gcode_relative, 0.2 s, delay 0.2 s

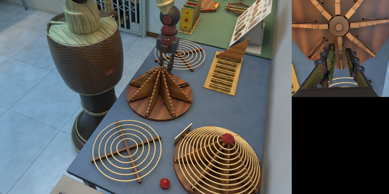R 433 180 122, 0 -1 -100, -91 -40 0, 24. Base. Camera 987 -455 825, -50 46 -73, 67 74 0

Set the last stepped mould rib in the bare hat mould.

G91 G1 X3.4 Y13.9 Z18.8 A0.1 B-0.2 C3.0 S24.0
